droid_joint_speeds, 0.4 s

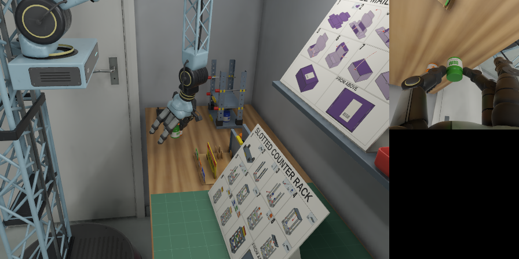R joints -1 55 6 126 56 17 95, 469 141 893, -20 31 -93, -83 -55 0, 34, tips 0 -29 176, 30 98 175, 0 28 178, -30 98 175. Torso joints 715. Base. Camera 348 -1068 1509, 15 88 -45, 99 -15 3

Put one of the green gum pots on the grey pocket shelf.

[-0.58, -0.17, -0.31, -0.26, -0.36, 0.44, 0.44, 0.87, 0.000, 0.000, 0.000, 0.000, 0.000, 0.000, 0.000, 0.000, 0.000, 0.000, -0.002, 0.001, 0.000, 0.000, 0.000, 0.000]
